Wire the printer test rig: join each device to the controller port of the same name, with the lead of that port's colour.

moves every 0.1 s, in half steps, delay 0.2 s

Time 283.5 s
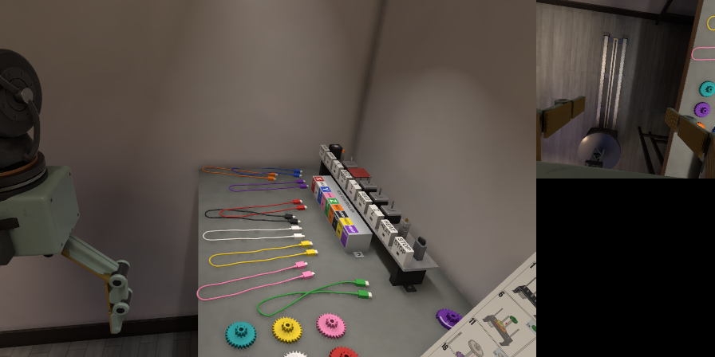C527 R429610337500600500599500517176e423445250

hold
R500488492500506500500
R501468476500516500500
R500446462500532500500
R500434450500546500500
R500430448500556500500
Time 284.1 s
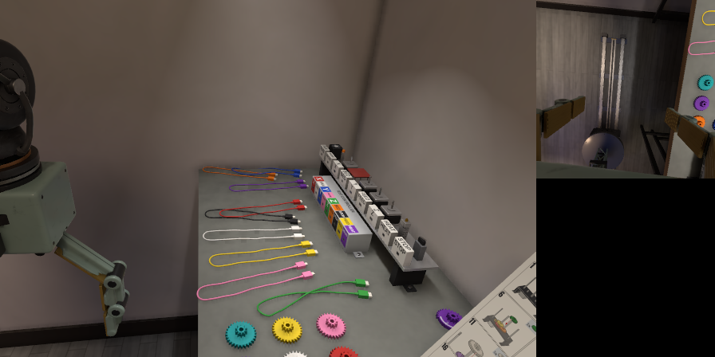C527 R429604333500600500600500505176e423440245

R500430445497560500500
R502430446497560500500
R502432446496558502500
R500436450496548502500
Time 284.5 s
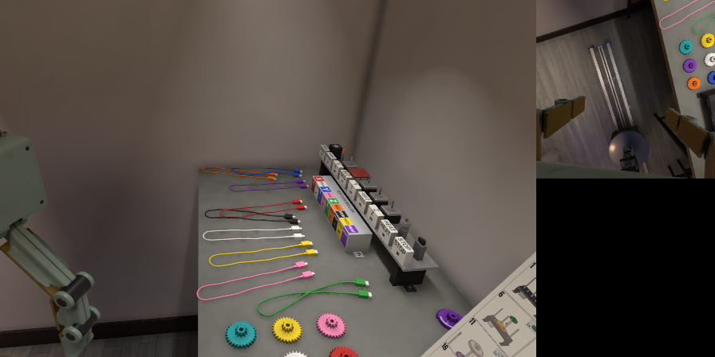C527 R429590322500600502593500464176e422429231

R500448462497532500500
R499468475497518500500
hold
hold
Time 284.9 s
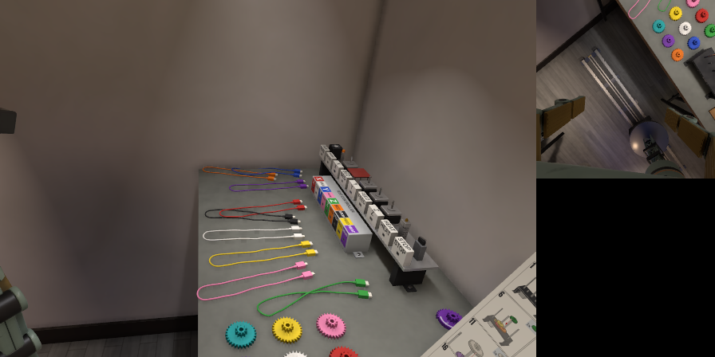C527 R429578313500600502580501440176e422421220

R500502503
hold
hold
hold
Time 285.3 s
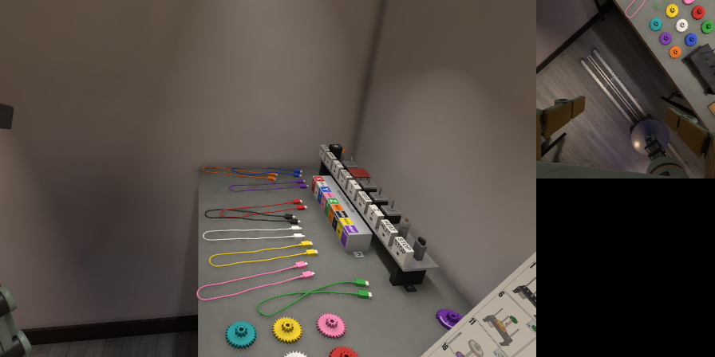C527 R429578314500600501580500441176e422421220

B503500499
B507500497
B512500494
B517500492
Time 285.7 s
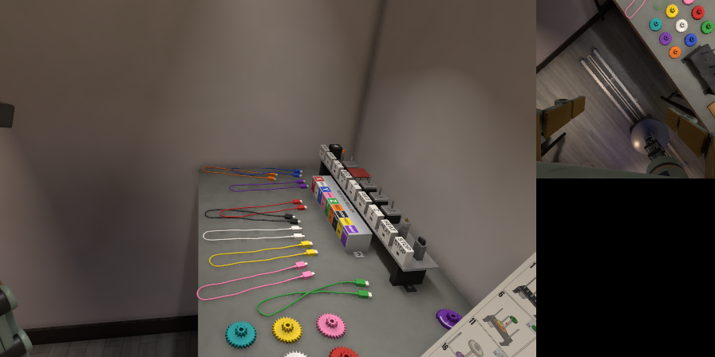C527 R430578315500600501580500440176e422421221

B522500490
B526500488
B531501485
B535502483
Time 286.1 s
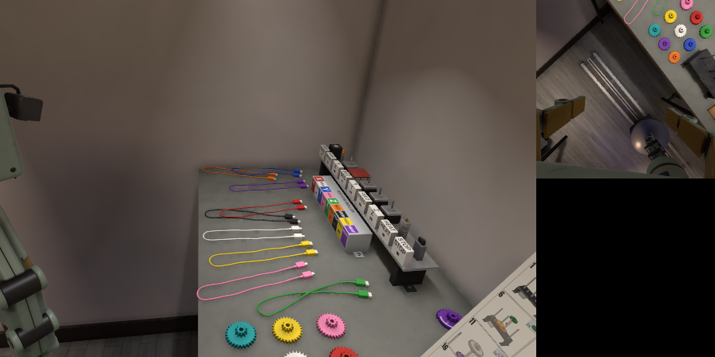C527 R434578324500600501578500438176e423421229

B540502482
B544502480
B547503478
B551504476
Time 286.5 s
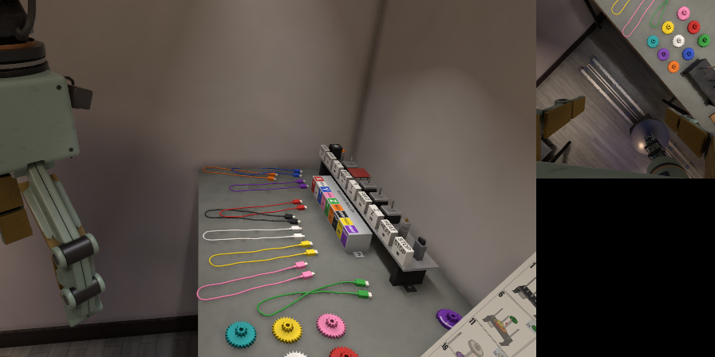C527 R440578337500600501575501434176e425421244

B554505474
B557507472
B560509471
B562510471
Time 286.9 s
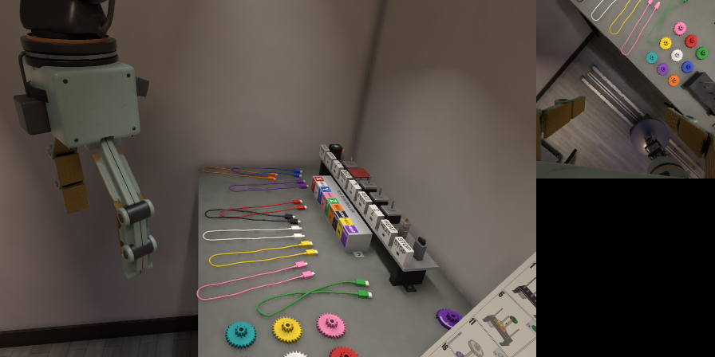C527 R450578356500600501570501429176e428421265

B564511469
B565513468
B567515467
B568517467
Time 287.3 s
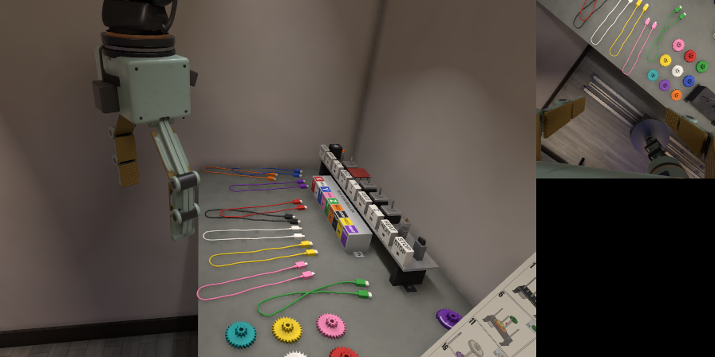C527 R462578378500600501564501423176e432421289

B568518466
B567520465
B566522465
B566524465
